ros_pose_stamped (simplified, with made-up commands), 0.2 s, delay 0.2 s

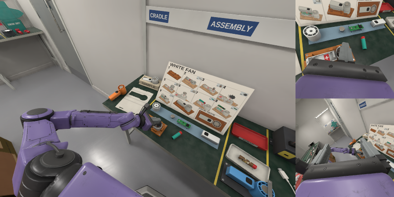R 291 -189 1429, 47 88 -7, 81 -47 -36, 94. L 472 138 990, 65 -51 -56, -61 -79 0, 0. Base. Camera 123 35 1544, 63 30 -72, 44 -90 0
right_pose: {position: {x: 0.2911, y: -0.1895, z: 1.4290}, orientation: {x: -0.686, y: -0.254, z: -0.512, w: 0.450}}
right_gripper: {position: 0.0940}
left_pose: {position: {x: 0.4720, y: 0.1382, z: 0.9902}, orientation: {x: 0.836, y: -0.285, z: 0.443, w: 0.152}}
left_gripper: {position: 0.0000}
base: {forward: 0.0000, left: 0.0000, turn_left: 0.000}

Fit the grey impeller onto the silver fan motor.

right_pose: {position: {x: 0.2910, y: -0.1896, z: 1.4290}, orientation: {x: -0.686, y: -0.254, z: -0.512, w: 0.450}}
left_pose: {position: {x: 0.4721, y: 0.1381, z: 0.9700}, orientation: {x: 0.836, y: -0.285, z: 0.443, w: 0.152}}
